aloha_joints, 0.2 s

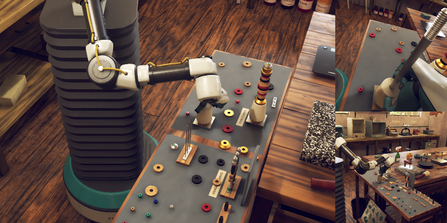R joints 8 49 91 87 -84 -39, 393 -375 941, -25 22 -94, 68 73 -1, 27, tips 16 18 107, 16 75 108, 6 45 63, -10 42 56, -22 42 51. Torso joints 451. Base. Camera 243 -1447 1895, 1 74 -67, 100 -1 1
[0.146, 0.858, 1.586, 1.521, -1.474, -0.680, 0.28, 0.016, 0.018, 0.107, 0.016, 0.075, 0.108, 0.006, 0.045, 0.063, -0.010, 0.042, 0.056, -0.022, 0.042, 0.051, 0.451, 0.000, 0.000, 0.000]

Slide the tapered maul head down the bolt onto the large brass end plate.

[0.146, 0.859, 1.587, 1.521, -1.473, -0.678, 0.33, 0.015, 0.014, 0.108, 0.016, 0.078, 0.108, 0.006, 0.044, 0.065, -0.010, 0.041, 0.057, -0.022, 0.042, 0.052, 0.451, 0.000, 0.000, 0.000]
